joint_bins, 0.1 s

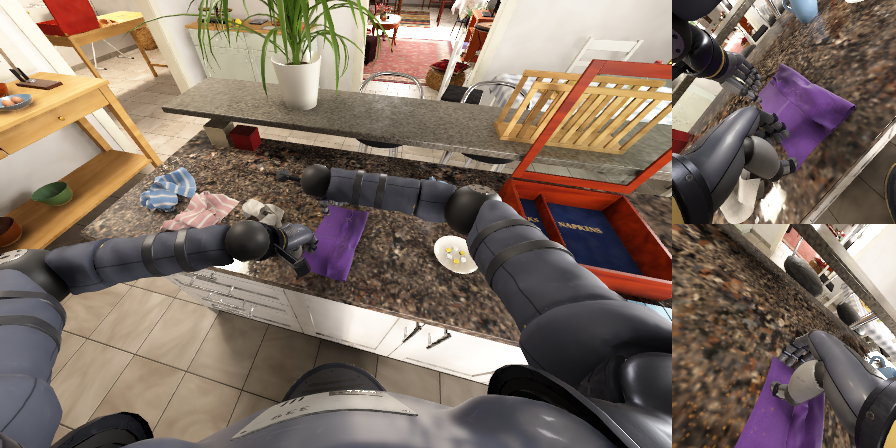R joints 70 14 -85 84 34 -92 95, 606 -37 25, 1 -1 -100, 90 -43 1, 34, tips 15 23 124, 21 72 125, 4 71 125, -13 72 122, -28 74 109. L joints 66 42 -88 126 38 -64 53, 433 47 26, 1 0 -100, -79 62 -1, 34, tips 15 -22 124, 21 -71 125, 4 -71 125, -13 -71 122, -27 -73 109. Torso joints 751. Base. Head -6 52. Camera 125 -8 546, 62 -6 -78, -10 -100 0

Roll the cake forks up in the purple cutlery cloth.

128 128 128 128 128 128 128 89 128 128 128 128 128 128 128 128 128 128 128 128 128 128 128 127 128 128 128 127 128 128 90 128 128 128 128 128 128 128 128 128 128 128 128 128 128 128 128 128 128 128 128 128
